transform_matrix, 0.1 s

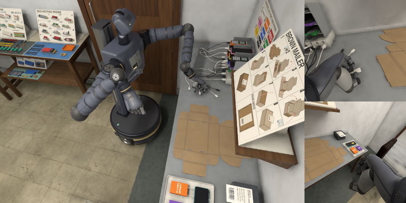R 419 -399 1040, 24 24 -94, 71 -70 0, 13, tips 17 28 106, 17 67 108, 6 43 74, -10 40 66, -22 39 60. L 601 50 794, 23 -45 -86, -89 -45 0, 2, tips 18 -34 106, 19 -57 108, 7 -45 63, -10 -42 56, -22 -42 51. Base. Camera 768 -862 1804, -34 54 -77, 88 46 -6
right matrix: 0.663 0.711 0.237 0.419 0.668 -0.704 0.242 -0.399 0.338 -0.002 -0.941 1.040; gripper: 0.013; thumb: 0.017 0.028 0.106; index: 0.017 0.067 0.108; middle: 0.006 0.043 0.074; ring: -0.010 0.040 0.066; little: -0.022 0.039 0.060
left matrix: 0.388 -0.892 0.231 0.601 -0.772 -0.452 -0.447 0.050 0.503 -0.005 -0.864 0.794; gripper: 0.002; thumb: 0.018 -0.034 0.106; index: 0.019 -0.057 0.108; middle: 0.007 -0.045 0.063; ring: -0.010 -0.042 0.056; little: -0.022 -0.042 0.051
base: 0.000 0.000 0.000

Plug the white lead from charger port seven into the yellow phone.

right matrix: 0.662 0.711 0.237 0.419 0.668 -0.703 0.242 -0.399 0.339 -0.002 -0.941 1.040; thumb: 0.017 0.027 0.106; index: 0.017 0.068 0.107; little: -0.021 0.039 0.060
left matrix: 0.402 -0.892 0.207 0.600 -0.800 -0.452 -0.395 0.051 0.445 -0.007 -0.895 0.811; gripper: 0.000; thumb: 0.019 -0.046 0.099; index: 0.021 -0.045 0.100; ring: -0.010 -0.043 0.055; little: -0.021 -0.042 0.051
